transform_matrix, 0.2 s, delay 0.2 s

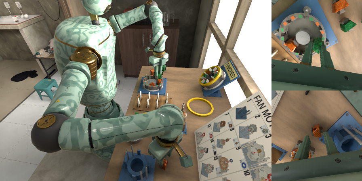R 413 -509 73, 1 0 -100, -73 -68 -1, 34. L 434 14 84, 0 0 -100, 82 57 0, 18. Base. Camera 357 -752 593, -7 76 -64, 100 4 -7
right matrix: 0.681 -0.732 0.007 0.413 -0.732 -0.681 0.003 -0.509 0.002 -0.007 -1.000 0.073; gripper: 0.034
left matrix: -0.574 0.819 0.000 0.434 0.819 0.574 0.000 0.014 0.000 0.000 -1.000 0.084; gripper: 0.018
base: 0.000 0.000 0.000

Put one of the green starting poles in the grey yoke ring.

right matrix: 0.681 -0.732 0.007 0.413 -0.732 -0.681 0.003 -0.509 0.002 -0.007 -1.000 0.072
left matrix: -0.575 0.818 0.001 0.434 0.818 0.575 0.000 0.015 -0.001 0.001 -1.000 0.075; gripper: 0.000
